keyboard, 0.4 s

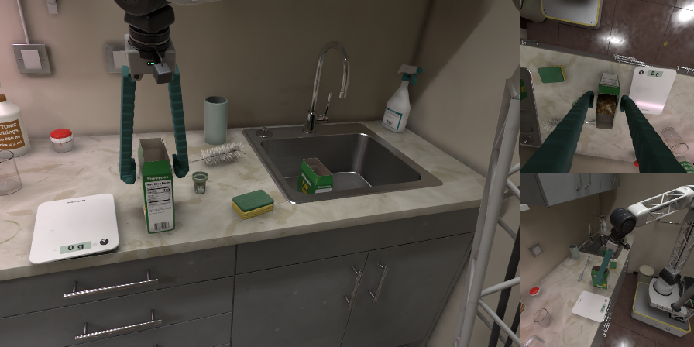R -207 419 715, -11 95 28, -93 0 -36, 86. Camera 1471, 4 50 87, 100 -8 0

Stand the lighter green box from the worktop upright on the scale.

> a2 f20 w6 x9
